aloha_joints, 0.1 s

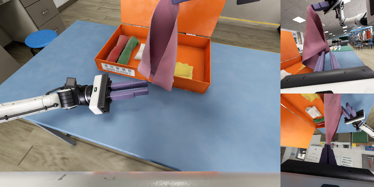R joints 131 64 -96 136 -95 45 -135, 435 -75 366, 66 61 -44, -68 73 0, 2. L joints 53 51 -87 103 11 41 -135, 398 -13 129, 5 -99 16, -100 -5 -1, 20. Torso joints 302. Base. Head 0 55. Camera 142 0 460, 57 0 -82, 0 -100 0
[0.918, 0.883, -1.523, 1.802, 0.197, 0.713, -2.349, 0.16, 2.288, 1.121, -1.679, 2.376, -1.659, 0.791, -2.357, 0.01, 0.302, 0.000, 0.000, 0.000, -0.001, 0.959]

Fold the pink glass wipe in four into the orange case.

[0.920, 0.875, -1.522, 1.801, 0.197, 0.705, -2.347, 0.16, 2.287, 1.122, -1.679, 2.376, -1.658, 0.790, -2.359, 0.00, 0.302, 0.000, 0.000, 0.000, 0.000, 0.959]
